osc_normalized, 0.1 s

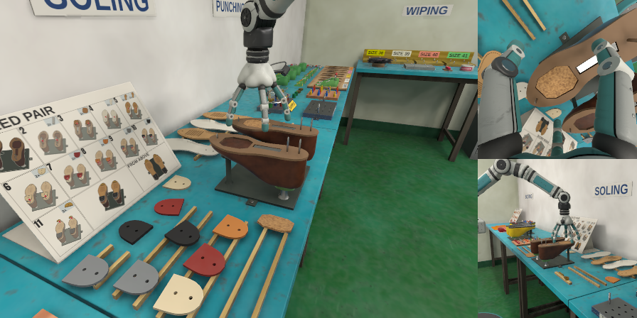R 600 -347 961, 0 0 -100, 1 100 0, 158, tips 0 -89 147, 86 -28 146, 52 71 147, -52 72 147, -87 -28 146. Base. Camera 356 332 1209, 36 -80 -48, -92 -40 -1

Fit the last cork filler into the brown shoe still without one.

[0.000, 0.000, 0.000, 0.000, 0.000, 0.000, -1.00, 0.000, 0.000, 0.000, 0.000, 0.000, 0.000, 0.000, 0.000, 0.000, 0.000, 0.000, 0.000, 0.000, 0.000, 0.000, 0.000, 0.000, 0.000]
